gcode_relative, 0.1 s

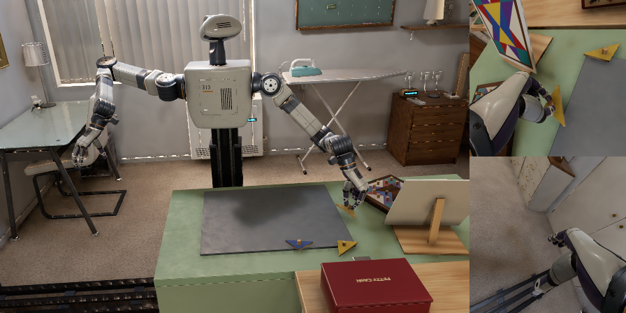R 321 -520 1021, 0 0 -100, 77 -64 0, 96, tips 15 -12 123, 21 106 124, 4 106 125, -13 107 122, -28 104 102. L 505 498 909, 1 -22 -97, -57 -80 18, 1, tips 15 -36 124, 16 -59 125, 7 -44 70, -10 -40 63, -21 -39 57. Base. Camera 1745 164 1684, -91 -6 -42, -4 100 -4

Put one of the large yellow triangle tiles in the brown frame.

T2 G91 G1 X-2.5 Y9.7 Z4.4 A0.7 B-0.8 C-4.0 S0.4
